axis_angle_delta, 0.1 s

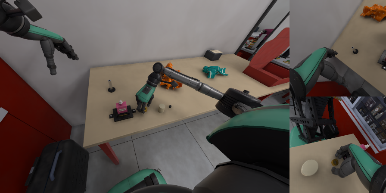R 422 -211 22, 0 0 -100, -42 91 0, 39, tips 15 19 124, 24 74 125, 6 73 125, -10 40 66, -21 39 59. L 585 76 257, 0 0 -100, -82 57 0, 96, tips 15 12 123, 21 -106 124, 4 -106 125, -13 -107 122, -28 -104 102. Camera 139 -38 459, 60 -34 -72, -44 -90 6

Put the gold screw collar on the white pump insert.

right position: 0.0 0.0 -0.6; rotation: 0.26 -0.53 -0.81 0.1; gripper: 3.1; thumb: 0.0 0.4 0.0; index: 0.0 -0.4 0.0; middle: 0.0 -0.5 0.0; ring: 0.0 0.0 0.0; little: 0.0 0.0 -0.1
left position: 0.0 0.0 0.0
